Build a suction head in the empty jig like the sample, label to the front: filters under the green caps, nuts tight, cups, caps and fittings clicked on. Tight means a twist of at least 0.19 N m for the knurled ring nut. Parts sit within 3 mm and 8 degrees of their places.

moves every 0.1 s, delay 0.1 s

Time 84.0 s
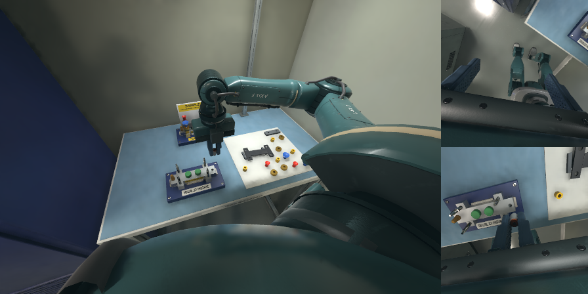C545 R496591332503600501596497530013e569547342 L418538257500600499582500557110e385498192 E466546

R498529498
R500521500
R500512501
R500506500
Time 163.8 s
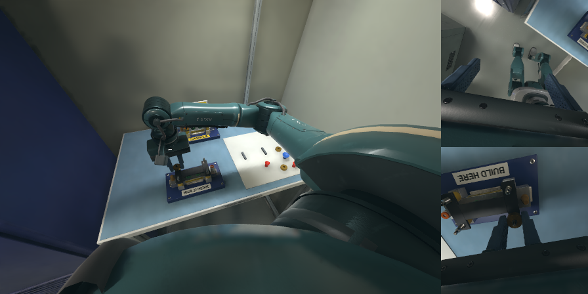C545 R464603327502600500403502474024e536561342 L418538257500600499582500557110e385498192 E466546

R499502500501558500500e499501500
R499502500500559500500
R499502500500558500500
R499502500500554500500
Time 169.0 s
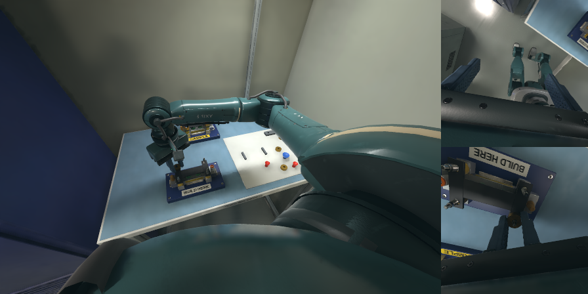C545 R464603327503600500426502433022e536555344 L418538257500600499582500557110e385498191 E466546

R498501500501560500500
R499501500501560500500
R499501500501560500500
R499501500500560500500
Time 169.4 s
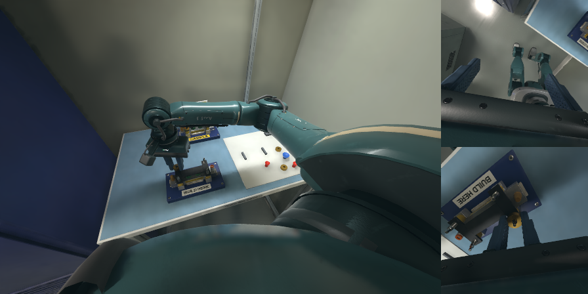C545 R464603327503600500401502516022e536559343 L418538257500600499582500557110e385498191 E466546

R499501500500559500500
R500501500501555500500
R500501500500535500500
R500501500500512500500
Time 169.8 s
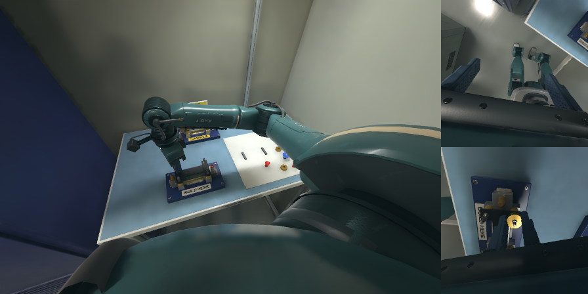C545 R464603327502600500445501583022e536562342 L418538257500600499582500557110e385498191 E466546

hold
hold
R500500500500475500511
R500500500500450500500
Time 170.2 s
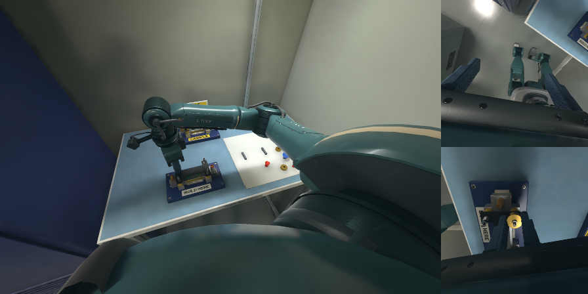C545 R464603327502600500444501583022e535563341 L418538257500600499582500557110e385498191 E466546

R500499500500442500500
R500499500500441500500
R500500500500441500500
R500500500500441500500
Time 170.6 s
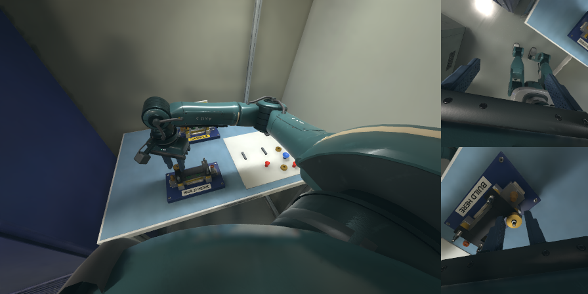C545 R464603327502600501401502510033e536559342 L418538257500600499582500557110e385498191 E466546

R500500500500441500500
R500500500499442500500
R500500500499442500500
R499499500500441501500
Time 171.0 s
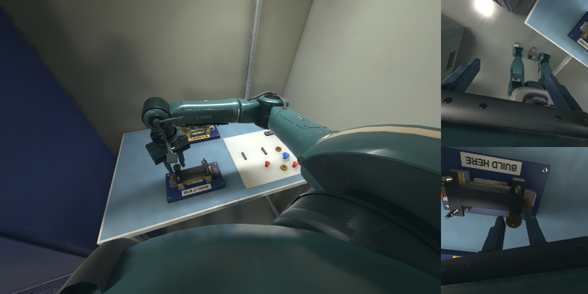C545 R464603327503600500430502429033e536556343 L418538257500600499582500557110e385498191 E466546

R500500500500441500500
R500500500500441500500
R500500500500442500500
R500500500500442500500
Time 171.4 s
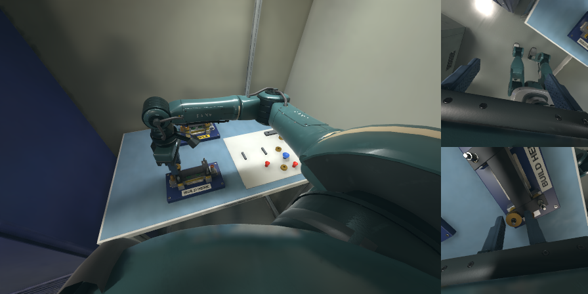C545 R464603327502600501513500401033e536554344 L418538257500600499582500557110e385498191 E466546

R500499500500441500500
R500500500500441500500
R500500500499441500500
R500500500499441500500
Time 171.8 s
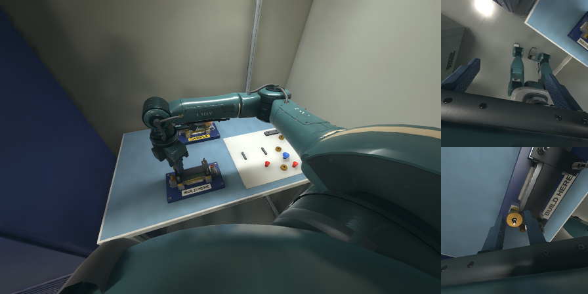C545 R464603327502600501585499448033e536551344 L418538257500600499582500557110e385498191 E466546

R500500500500442500500
R500500500500441500500
R500500500500441500500
R500500500500442500500
